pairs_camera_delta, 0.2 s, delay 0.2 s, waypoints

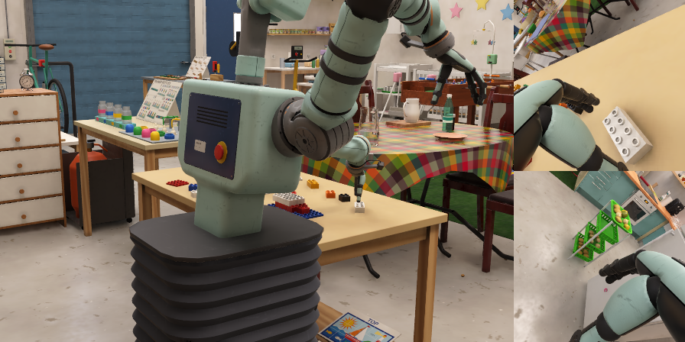R 432 -154 1341, 0 98 21, 99 -3 15, 81, tips 13 -10 103, 18 89 104, 3 90 105. L 338 84 2058, 0 98 20, -16 20 -97, 81, tips 13 10 103, 18 -89 104, 4 -89 106. Base. Camera 563, 0 -98 -21

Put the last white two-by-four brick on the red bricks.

R: position x=-1 y=+0 z=+0 rotation rx=+0.2 ry=-0.2 rz=+0.1 thumb thumb_x=+0 thumb_y=+0 thumb_z=+0 index index_x=+0 index_y=+0 index_z=+0 | L: position x=+6 y=+3 z=-1 rotation rx=+0.5 ry=-0.3 rz=-0.4 thumb thumb_x=+0 thumb_y=+1 thumb_z=+0 index index_x=+0 index_y=+0 index_z=+0 middle middle_x=-1 middle_y=+0 middle_z=+0 | base forward=+0 left=-1 turn_left=+0.0
